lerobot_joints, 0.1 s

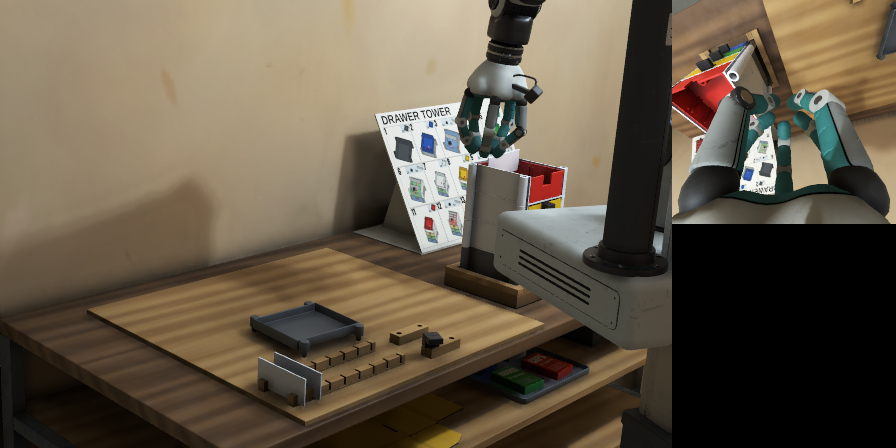R joints 5 22 101 6 52 -50, 610 -26 1082, 8 8 -99, 75 65 11, 26, tips 0 -22 146, 19 -6 146, 12 17 147, -12 17 147, -19 -6 146. Torso joints 745. Base. Camera -932 890 1447, 89 -37 -28, -37 -93 5
{"j1.pos": 4.9, "j2.pos": 22.5, "j3.pos": 100.9, "j4.pos": 6.1, "j5.pos": 52.4, "j6.pos": -49.5, "grip.pos": 16, "thumb_x.pos": 0.0, "thumb_y.pos": -21.5, "thumb_z.pos": 146.3, "index_x.pos": 18.7, "index_y.pos": -6.0, "index_z.pos": 146.3, "middle_x.pos": 12.2, "middle_y.pos": 16.6, "middle_z.pos": 146.8, "ring_x.pos": -12.1, "ring_y.pos": 16.9, "ring_z.pos": 146.8, "little_x.pos": -18.6, "little_y.pos": -6.2, "little_z.pos": 146.5, "t1.pos": 744.8, "forward.pos": 0.0, "left.pos": 0.0, "turn_left.pos": 0.0}

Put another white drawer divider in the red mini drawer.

{"j1.pos": 0.6, "j2.pos": 19.1, "j3.pos": 107.0, "j4.pos": 5.9, "j5.pos": 50.5, "j6.pos": -51.7, "grip.pos": 17, "thumb_x.pos": 0.0, "thumb_y.pos": -21.4, "thumb_z.pos": 146.3, "index_x.pos": 19.2, "index_y.pos": -6.0, "index_z.pos": 146.4, "middle_x.pos": 12.0, "middle_y.pos": 17.0, "middle_z.pos": 146.2, "ring_x.pos": -12.1, "ring_y.pos": 17.1, "ring_z.pos": 147.2, "little_x.pos": -19.5, "little_y.pos": -6.5, "little_z.pos": 146.7, "t1.pos": 744.8, "forward.pos": -0.1, "left.pos": -0.2, "turn_left.pos": 0.0}
